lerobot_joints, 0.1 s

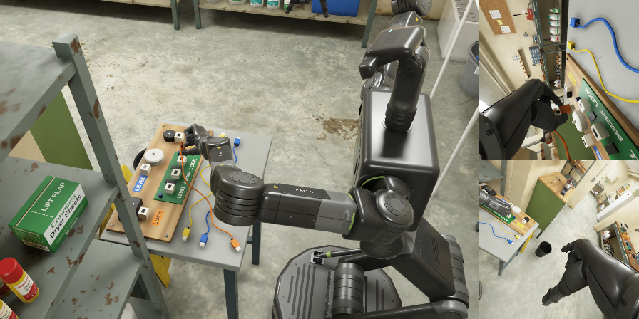R joints 35 115 19 107 118 -94 23, 284 -401 1271, 0 0 -100, 100 0 0, 72, tips 15 -12 123, 15 106 124, 6 44 74, -10 40 66, -21 39 60. L joints 109 15 -122 93 19 -23 31, 602 -64 949, 82 -2 -58, 2 100 0, 5, tips 16 -31 124, 16 -59 126, 6 -44 66, -10 -42 59, -22 -41 53. Torso joints 261. Base. Camera 219 808 1910, 15 -66 -74, -98 -22 -1
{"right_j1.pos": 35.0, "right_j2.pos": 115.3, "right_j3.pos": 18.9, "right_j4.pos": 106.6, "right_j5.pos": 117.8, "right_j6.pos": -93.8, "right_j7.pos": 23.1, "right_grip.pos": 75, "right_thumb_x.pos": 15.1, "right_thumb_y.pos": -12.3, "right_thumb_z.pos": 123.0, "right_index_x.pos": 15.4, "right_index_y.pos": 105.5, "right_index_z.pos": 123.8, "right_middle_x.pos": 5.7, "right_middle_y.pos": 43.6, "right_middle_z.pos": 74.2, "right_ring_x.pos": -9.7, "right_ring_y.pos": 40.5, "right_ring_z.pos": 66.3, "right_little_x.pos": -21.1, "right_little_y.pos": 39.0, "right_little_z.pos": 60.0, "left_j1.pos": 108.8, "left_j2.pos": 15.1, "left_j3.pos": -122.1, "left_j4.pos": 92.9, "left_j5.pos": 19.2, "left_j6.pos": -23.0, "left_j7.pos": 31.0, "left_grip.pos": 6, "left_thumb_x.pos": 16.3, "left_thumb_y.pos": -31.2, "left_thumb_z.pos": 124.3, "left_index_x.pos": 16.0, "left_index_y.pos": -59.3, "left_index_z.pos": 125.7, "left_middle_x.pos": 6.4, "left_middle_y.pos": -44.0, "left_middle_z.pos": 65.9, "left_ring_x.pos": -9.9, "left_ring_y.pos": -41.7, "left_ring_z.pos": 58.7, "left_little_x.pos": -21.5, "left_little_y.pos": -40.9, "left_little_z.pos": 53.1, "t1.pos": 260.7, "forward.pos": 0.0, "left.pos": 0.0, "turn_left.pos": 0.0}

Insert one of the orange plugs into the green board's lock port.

{"right_j1.pos": 35.1, "right_j2.pos": 115.3, "right_j3.pos": 18.9, "right_j4.pos": 106.6, "right_j5.pos": 117.8, "right_j6.pos": -93.8, "right_j7.pos": 23.1, "right_grip.pos": 75, "right_thumb_x.pos": 14.9, "right_thumb_y.pos": -12.0, "right_thumb_z.pos": 123.1, "right_index_x.pos": 15.7, "right_index_y.pos": 105.6, "right_index_z.pos": 124.2, "right_middle_x.pos": 5.7, "right_middle_y.pos": 43.6, "right_middle_z.pos": 74.1, "right_ring_x.pos": -9.8, "right_ring_y.pos": 40.6, "right_ring_z.pos": 66.2, "right_little_x.pos": -20.6, "right_little_y.pos": 39.0, "right_little_z.pos": 60.1, "left_j1.pos": 107.2, "left_j2.pos": 14.9, "left_j3.pos": -121.9, "left_j4.pos": 90.4, "left_j5.pos": 18.3, "left_j6.pos": -21.5, "left_j7.pos": 30.6, "left_grip.pos": 0, "left_thumb_x.pos": 16.6, "left_thumb_y.pos": -37.1, "left_thumb_z.pos": 122.2, "left_index_x.pos": 16.9, "left_index_y.pos": -53.9, "left_index_z.pos": 123.9, "left_middle_x.pos": 6.3, "left_middle_y.pos": -43.8, "left_middle_z.pos": 66.5, "left_ring_x.pos": -10.5, "left_ring_y.pos": -41.3, "left_ring_z.pos": 59.5, "left_little_x.pos": -21.2, "left_little_y.pos": -41.0, "left_little_z.pos": 52.9, "t1.pos": 260.8, "forward.pos": 0.0, "left.pos": 0.0, "turn_left.pos": 0.0}
